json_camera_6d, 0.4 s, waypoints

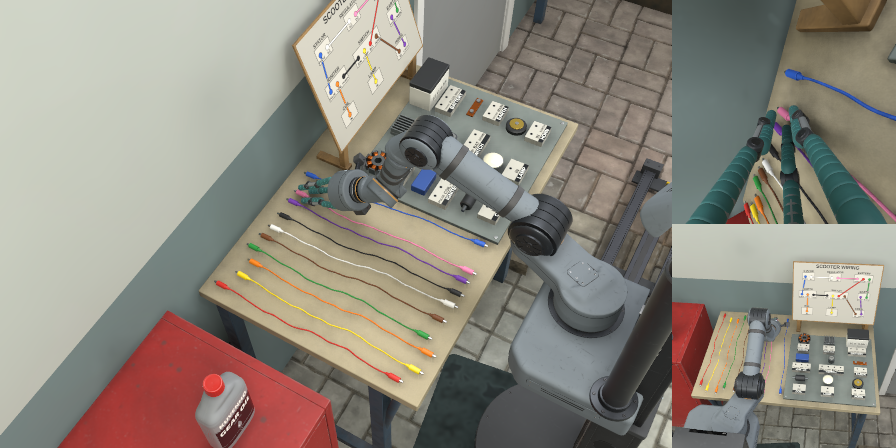R -74 -80 2073, -65 1 76, 73 -27 63, 25. Base. Camera 1653, -6 -57 -82
{"arm": {"position": [-0.074, -0.080, 2.073], "rotation": [-0.211, -0.963, -0.170, 0.730, -0.271, 0.627], "gripper": 0.025}, "base": [0.000, 0.000, 0.000]}

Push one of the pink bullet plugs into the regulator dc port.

{"arm": {"position": [-0.073, -0.077, 2.077], "rotation": [-0.212, -0.964, -0.158, 0.732, -0.264, 0.628], "gripper": 0.020}, "base": [0.000, 0.000, 0.000]}
